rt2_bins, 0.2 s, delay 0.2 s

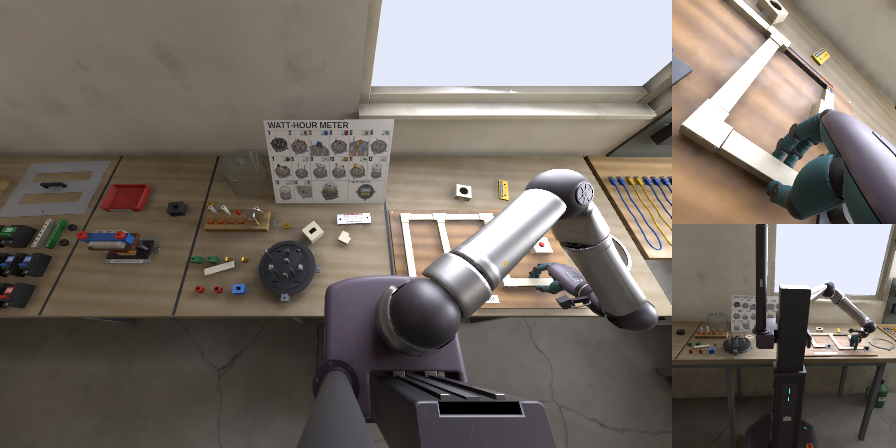R 193 -493 879, 3 -1 -100, 100 0 3, 18, tips 14 30 124, 24 63 125, 6 63 125, -10 43 56, -22 42 51. Base. Head 0 63. Camera 4 152 1659, 45 0 -89, 0 -100 0

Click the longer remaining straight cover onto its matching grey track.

0 128 129 122 128 128 128 251 129 134 122 127 125 126 128 125 126 128 128 128 128 128 128 128 128 128 128 128
